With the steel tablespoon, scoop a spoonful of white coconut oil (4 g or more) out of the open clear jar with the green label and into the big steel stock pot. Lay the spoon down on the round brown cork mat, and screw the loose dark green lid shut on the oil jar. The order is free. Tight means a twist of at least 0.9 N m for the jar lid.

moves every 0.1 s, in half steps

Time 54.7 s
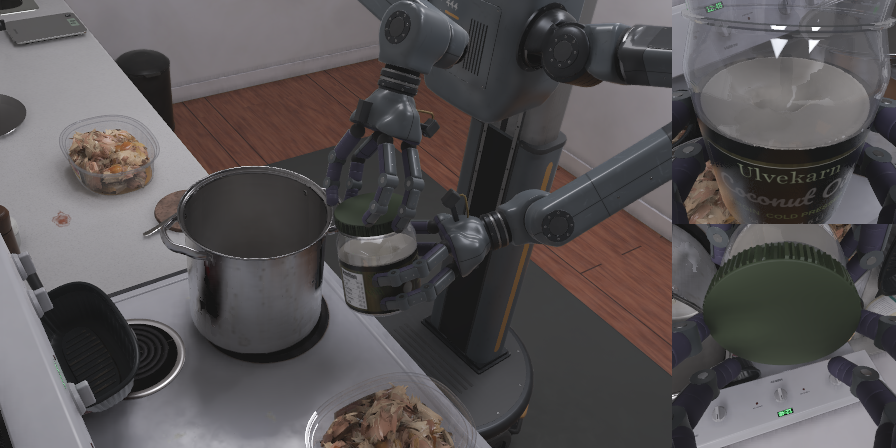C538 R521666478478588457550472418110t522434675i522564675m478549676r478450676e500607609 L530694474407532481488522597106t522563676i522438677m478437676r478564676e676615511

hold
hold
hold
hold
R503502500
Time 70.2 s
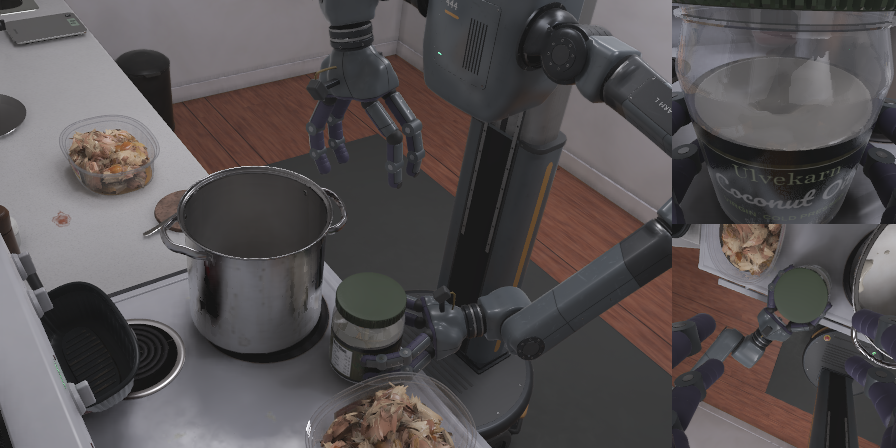C538 R522650483519596480425527561112t522435676i522566676m478565676r478434676e510602604 L528738479402516486486500599113t522566675i522433676m478432676r478567675e669656500

Lt500504500i500496500m500497500r500504500
Lt500512500i500488500m500489500r500511500
Lt500512500i500488500m500488500
L500502500t500506500i500495500m500495500r500506500
Lt500499500m500501500r500501500
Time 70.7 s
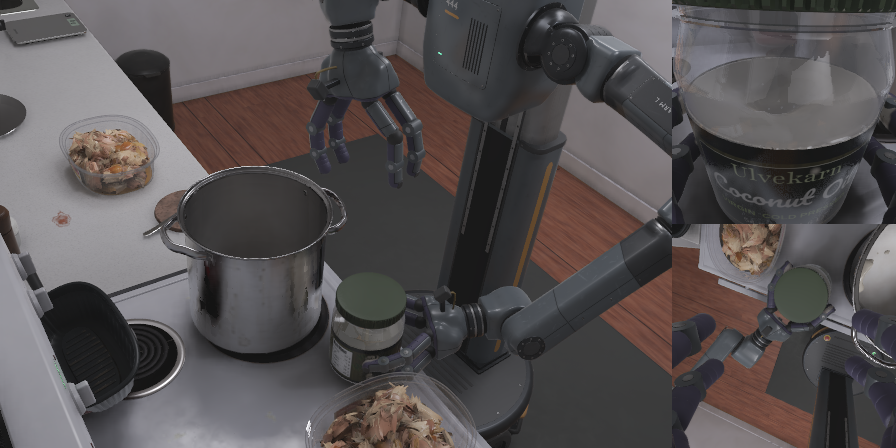C538 R522650483519596480425527561112t522435676i522566676m478565676r478434676e510602604 L528738479402516486486499599138t522579675i522421676m478420676r478578675e669656500

Li500502500
Lr500499501
hold
hold
hold
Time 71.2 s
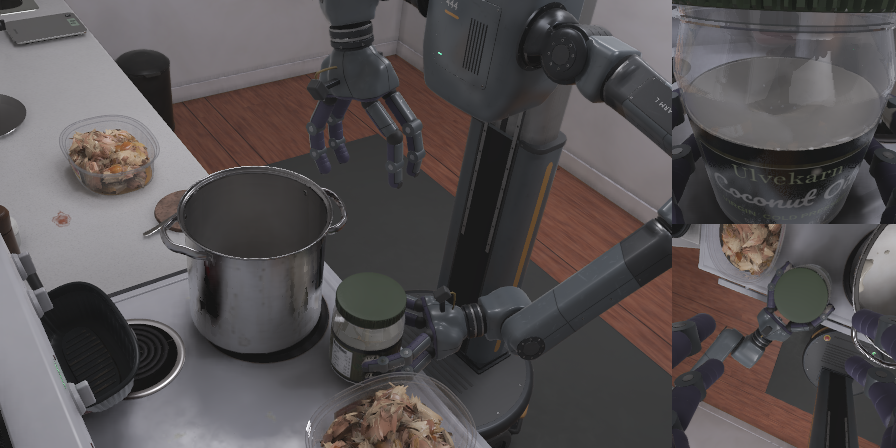C538 R522650483519596480425527561112t522435676i522566676m478565676r478434676e510602604 L528738479402516486486499599134t522576676i522423676m478423676r478577676e669656500

hold
L503502500
L514502502
L529500506
L549496508
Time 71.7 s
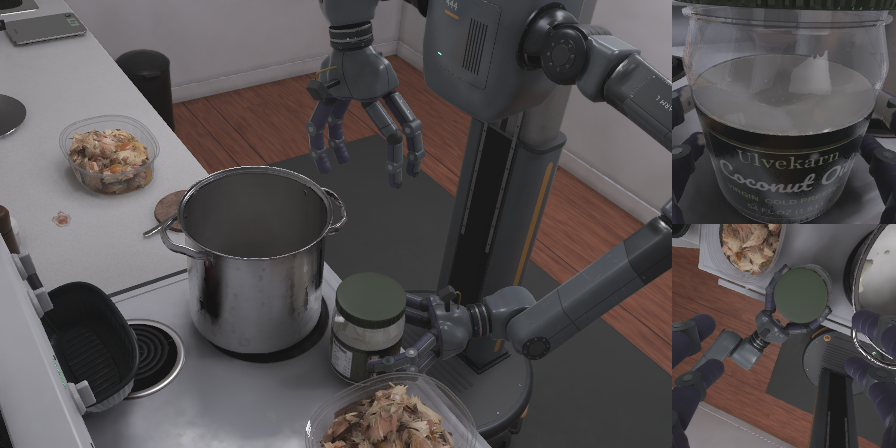C538 R521650483519596480425527561112t522435676i522566676m478565676r478434676e510602604 L532738479402516486486499599134t522576676i522423676m478423676r478577676e670653500

L563492510
L571490512
L568490511
L554494509
L536496508
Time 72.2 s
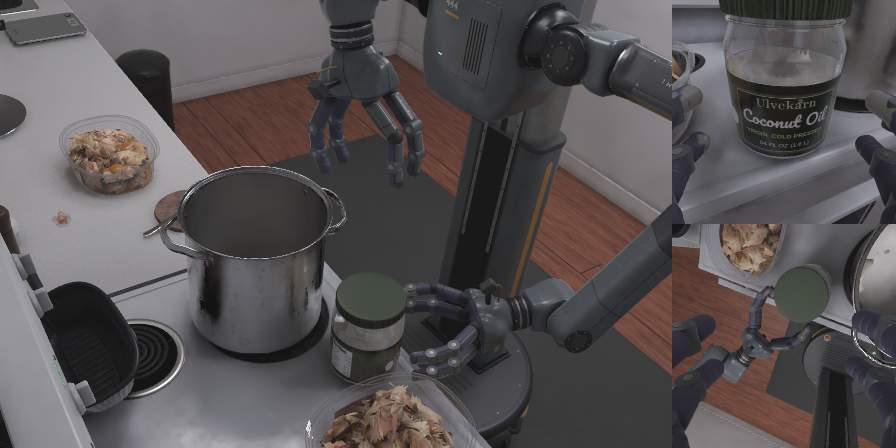C538 R522650483519596480425527561112t522435676i522566676m478565676r478434676e510602604 L549735482402517486486499599134t522576676i522423676m478423676r478577676e673638502

L526498505
L520498503
L511500502
hold
hold
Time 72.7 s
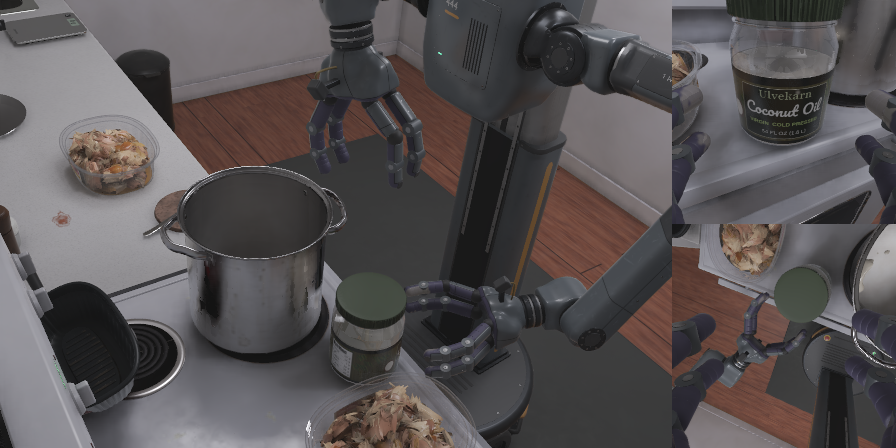C538 R522650483519596480425527561112t522435676i522566676m478565676r478434676e510602604 L554735482402516486486499599134t522576676i522423676m478423676r478577676e673635503

hold
hold
hold
hold
hold
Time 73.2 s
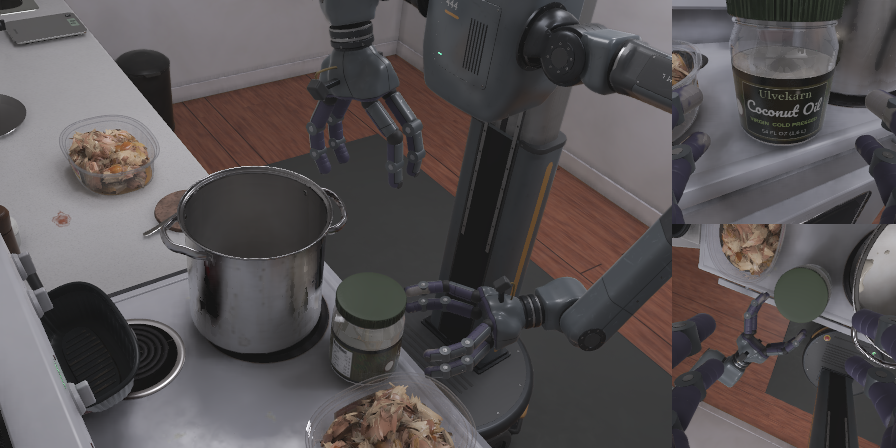C538 R522650483519596480425527561112t522435676i522566676m478565676r478434676e510602604 L554735482402516486486499599134t522576676i522423676m478423676r478577676e673635503

hold
hold
hold
hold
hold
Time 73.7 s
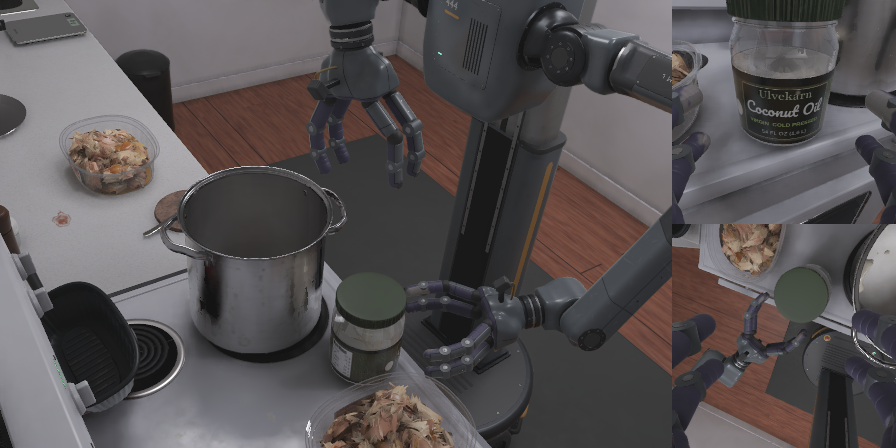C538 R522650483519596480425527561112t522435676i522566676m478565676r478434676e510602604 L554735482402516486486499599134t522576676i522423676m478423676r478577676e673635503

hold
hold
hold
hold
hold
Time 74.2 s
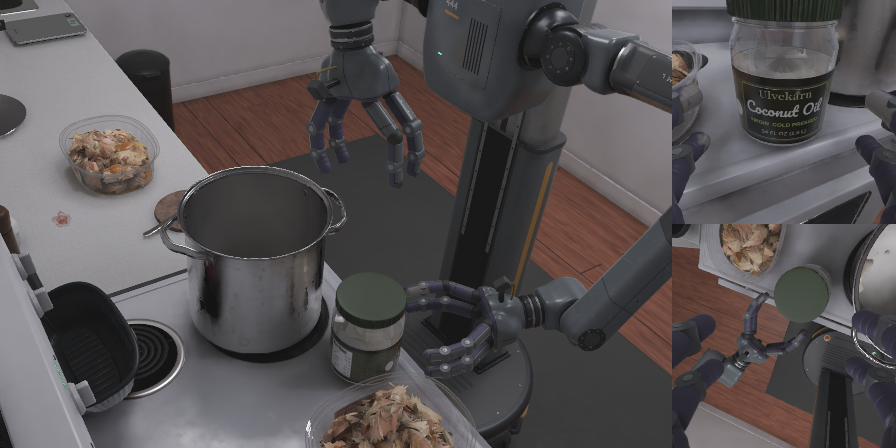C538 R522650483519596480425527561112t522435676i522566676m478565676r478434676e510602604 L554735482402516486486499599134t522576676i522423676m478423676r478577676e673635503

done
